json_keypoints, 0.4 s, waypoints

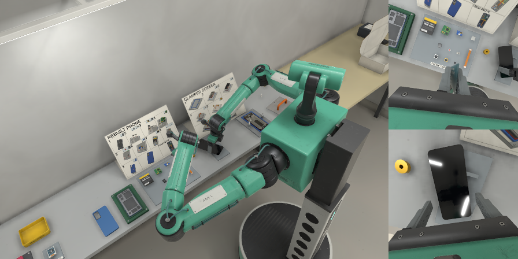R 531 47 43, 16 4 -99, 25 -97 0, 92. L 485 331 236, 41 0 -91, -1 -100 0, 11. Base. Camera -288 865 1357, 54 -45 -71, -71 -70 -9
{"right": {"points": [511.4, 42.3, 161.1, 516.6, 101.4, 42.8, 545.1, -7.0, 42.9]}, "left": {"points": [435.8, 330.7, 345.0, 485.0, 315.0, 235.5, 485.3, 346.3, 235.6]}, "base": [0.0, 0.0, 0.000]}

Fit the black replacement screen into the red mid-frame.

{"right": {"points": [509.4, 40.9, 146.1, 514.7, 100.2, 27.8, 543.1, -8.3, 27.8]}, "left": {"points": [435.7, 330.7, 345.3, 484.9, 315.7, 235.8, 485.2, 345.5, 235.9]}, "base": [0.0, -0.1, 0.000]}
